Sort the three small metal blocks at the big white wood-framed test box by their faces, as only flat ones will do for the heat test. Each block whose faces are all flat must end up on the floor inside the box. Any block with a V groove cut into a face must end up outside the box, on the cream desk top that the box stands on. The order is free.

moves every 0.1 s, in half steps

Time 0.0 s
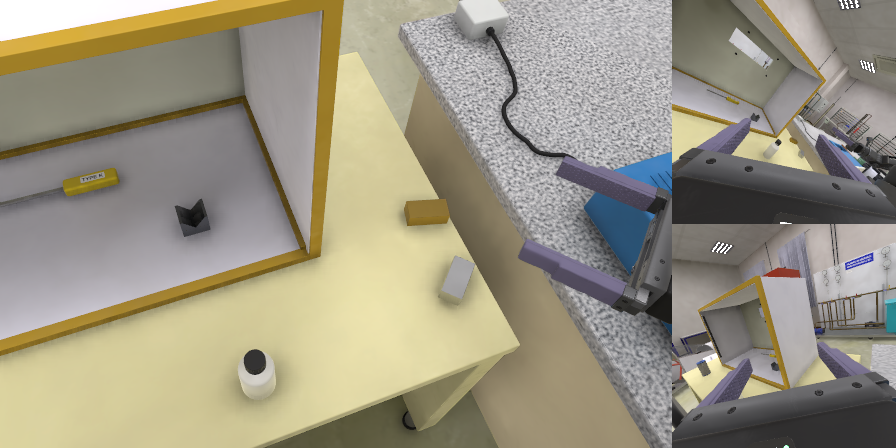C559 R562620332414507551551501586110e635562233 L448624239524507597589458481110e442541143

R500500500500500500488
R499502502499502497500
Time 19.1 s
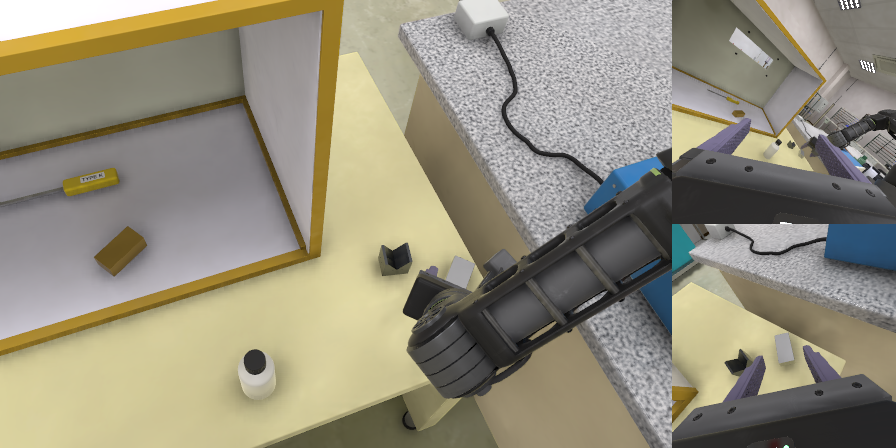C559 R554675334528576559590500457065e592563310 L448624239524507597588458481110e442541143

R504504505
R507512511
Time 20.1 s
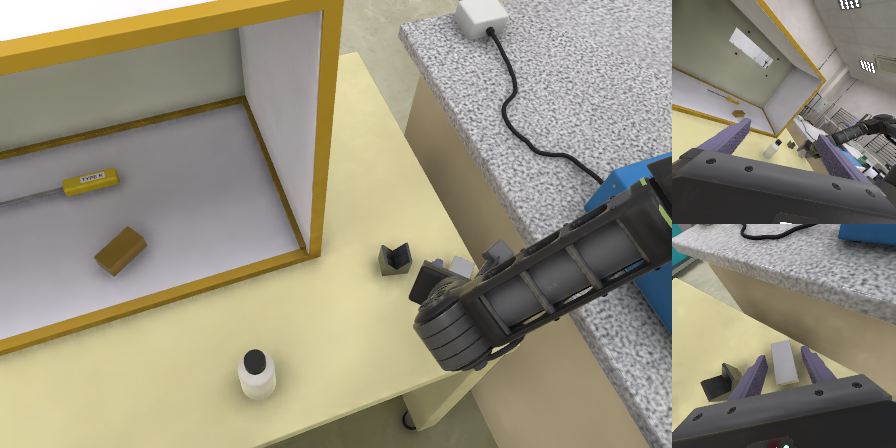C559 R558687343528576559590500457053e594571311 L448624239524507597588458481110e442541143

hold
R501498498500500500460
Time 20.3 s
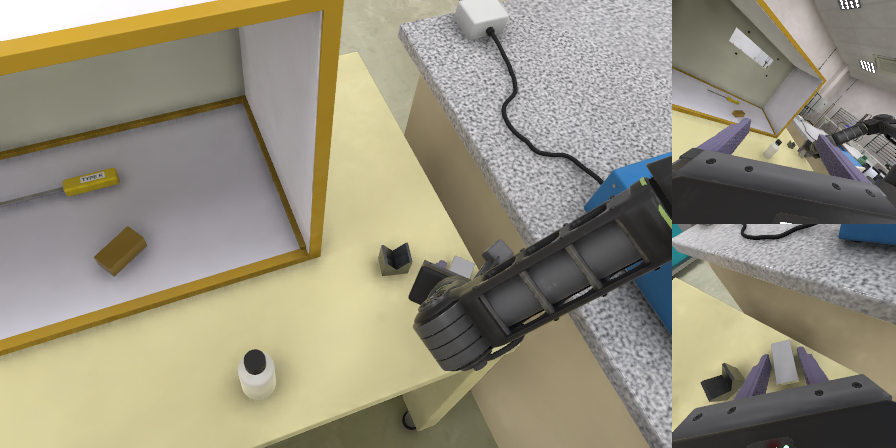C559 R558687343528576559590500457042e594571311 L448624239525507597588458481110e442541143

R501498498500500500460
R501498498500500500463
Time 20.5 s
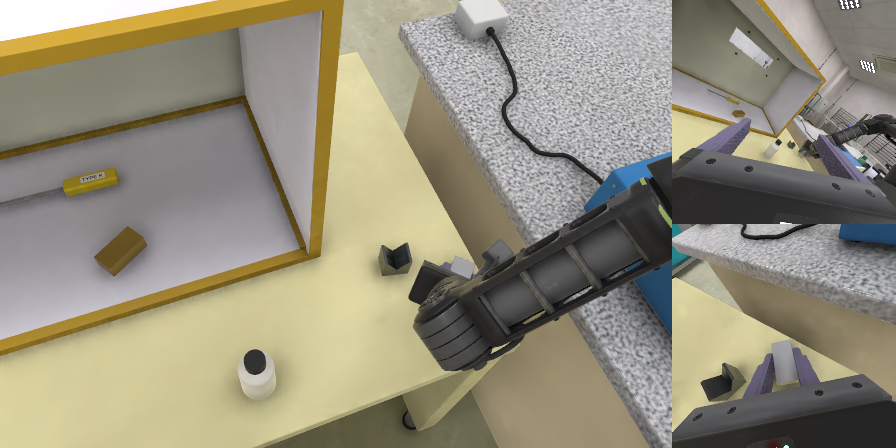C559 R558687343528576559590500457032e594571311 L448624239525507597588458481110e442541143

hold
R501496498
R499488497
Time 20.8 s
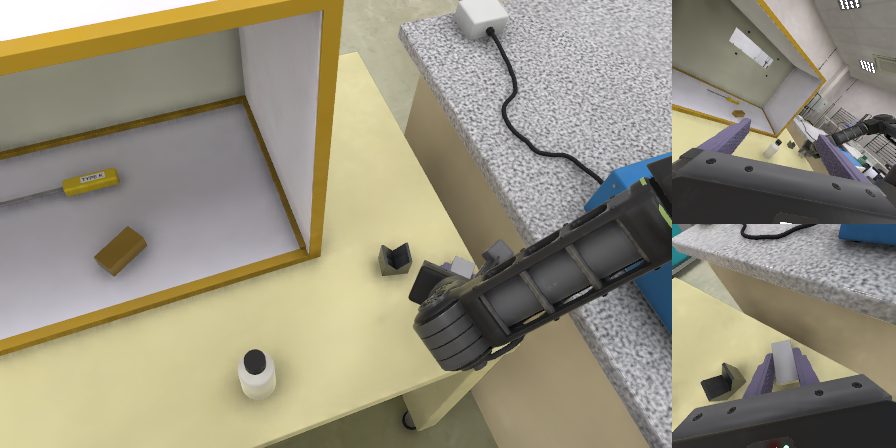C559 R558687343528576559590500457032e594571311 L448624239525507597588458481110e442541143

R492476498500498500500
R478458499500492500500
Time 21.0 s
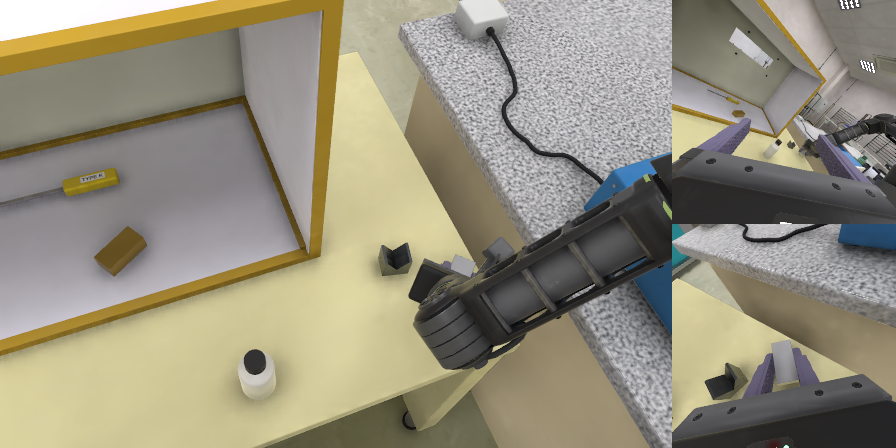C559 R558685343528576559591500458032e594569310 L448624239525507597588458481110e442541143

R460444497500484500500
R436442491500478500500e476452498
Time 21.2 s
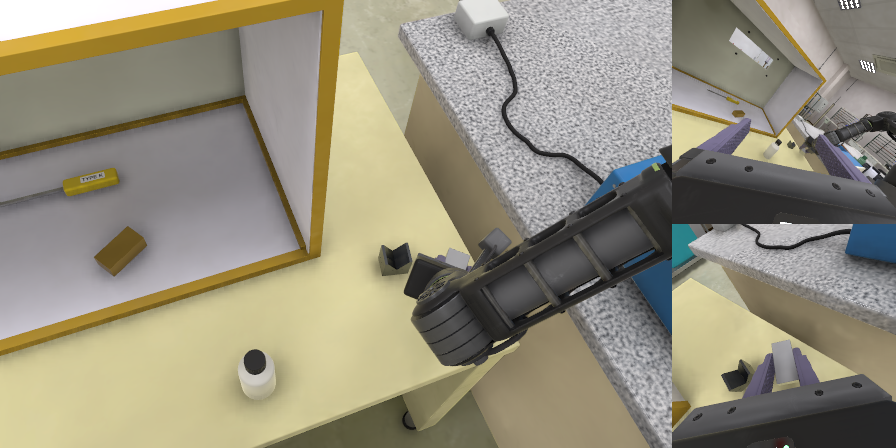C559 R553679343524576560593500463032e593564309 L448624239525507597588458481110e442541143

R412446484499472502500e464460502
R400458477497470501500e461478507
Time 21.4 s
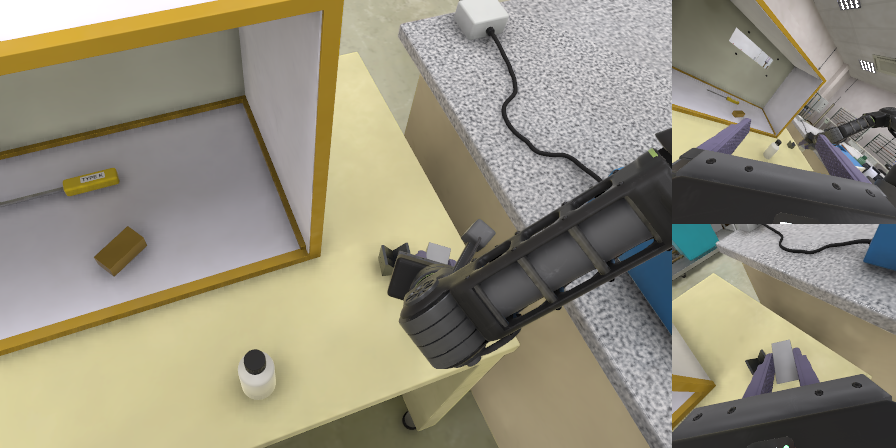C559 R544673342517576562596500473032e589560310 L448624239525507597588458481110e442541143

R397470470498470499500e457496514
R395482469500470500500e449512519
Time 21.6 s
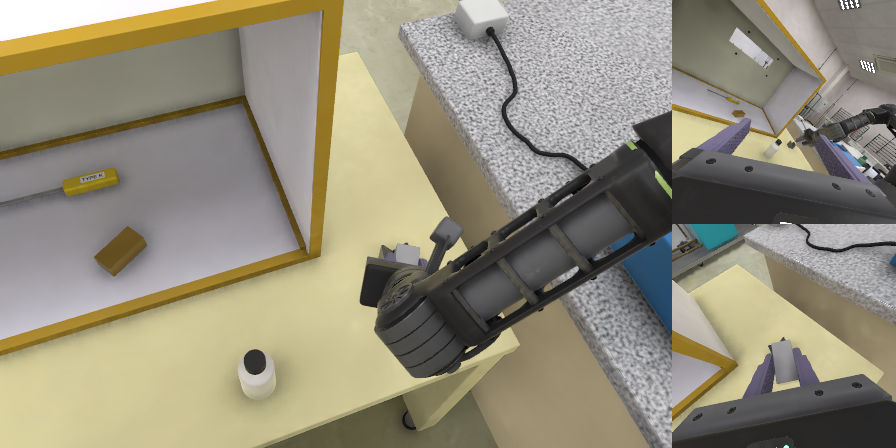C559 R532670338511577563599499484032e584559311 L448624239524507597588458481110e442541143

R393490473502472501500e445520523
R391496481500472500500e443526522
